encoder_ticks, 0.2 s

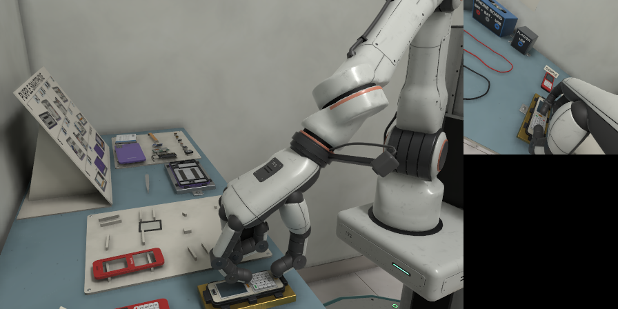R joints -24 -1 119 -48 41 51, 574 161 25, 0 -1 -100, 98 -20 0, 15, tips 24 41 155, 25 91 157, 9 63 92, -14 59 82, -31 58 74. Torso joints 359. Base. Camera 829 577 394, -43 -84 -34, -89 46 -1
1775,2041,3407,1499,2518,2627,15,24,41,155,25,91,157,9,63,92,-14,59,82,-31,58,74,359,0,0,2048

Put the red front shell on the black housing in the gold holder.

1776,2065,3366,1456,2595,2687,18,24,37,155,24,96,156,9,62,101,-14,57,89,-31,57,78,359,0,0,2048
